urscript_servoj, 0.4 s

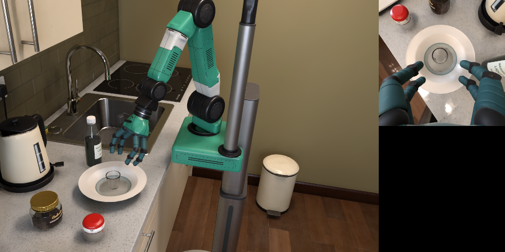R joints -54 9 141 0 1 90, 295 326 290, 28 39 -87, 81 -58 0, 72, tips 18 -44 147, 18 44 146, -18 44 146, -18 -44 146. Torso joints 823. Camera -58 1290 953, 12 -88 -47, -98 -17 7
servoj([-0.9463, 0.1538, 2.4594, 0.0074, 0.0230, 1.5624])
rq_move(110)
set_thumb([0.018, -0.044, 0.147])
set_index([0.018, 0.044, 0.146])
set_middle([-0.018, 0.044, 0.146])
set_ring([-0.018, -0.044, 0.146])
set_torso([0.823])

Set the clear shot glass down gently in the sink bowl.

servoj([-0.9498, 0.2590, 2.4611, -0.0340, -0.0846, 1.5995])
rq_move(133)
set_thumb([0.018, -0.041, 0.147])
set_index([0.018, 0.040, 0.146])
set_middle([-0.018, 0.040, 0.146])
set_ring([-0.018, -0.040, 0.146])
